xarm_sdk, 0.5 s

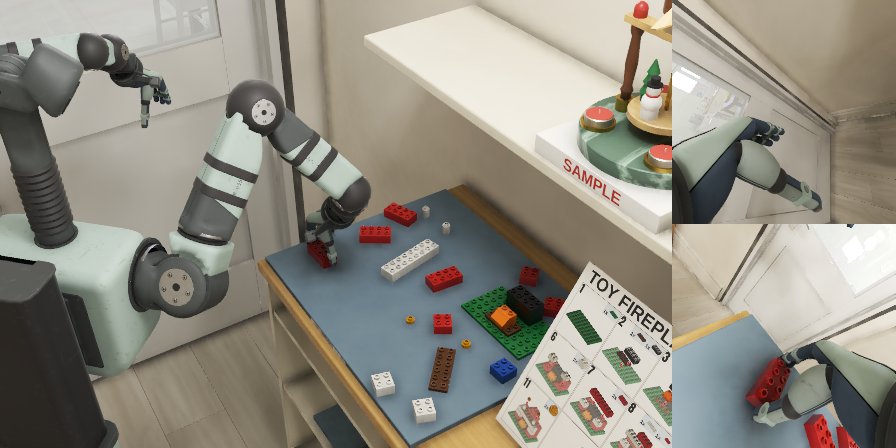R 391 -328 35, 0 0 -100, 68 73 -1, 68, tips 13 -1 105, 20 80 107, 5 81 105, -8 33 56. L 516 59 234, 0 0 -100, -100 0 0, 81, tips 13 10 103, 18 -89 104, 3 -89 105, -11 -90 102. Base. Camera -806 -761 1063, 75 25 -61, 28 -96 -5
right.set_servo_cartesian([390.8, -328.4, 34.9, -179.6, 0.0, 137.0])
right.set_gripper_position(722)
right.move_thumb(12.7, -0.7, 105.0)
right.move_index(19.7, 79.9, 107.0)
right.move_middle(5.3, 80.8, 105.0)
right.move_ring(-8.2, 33.5, 55.5)
left.set_servo_cartesian([516.4, 58.7, 233.9, 179.9, 0.1, -90.0])
left.set_gripper_position(850)
left.move_thumb(12.6, 10.3, 103.3)
left.move_index(17.8, -89.0, 104.3)
left.move_middle(3.4, -89.5, 105.3)
left.move_ring(-10.6, -90.1, 102.1)
base.move(0.0, 0.0, 0.0)

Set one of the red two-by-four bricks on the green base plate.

right.set_servo_cartesian([390.3, -327.7, 33.0, -179.6, -0.2, 137.2])
right.set_gripper_position(729)
right.move_thumb(12.9, -0.3, 104.7)
right.move_index(19.4, 83.4, 105.6)
right.move_middle(5.3, 77.7, 105.1)
right.move_ring(-8.2, 33.5, 56.0)
left.set_servo_cartesian([516.0, 59.0, 234.0, 179.9, 0.2, -90.0])
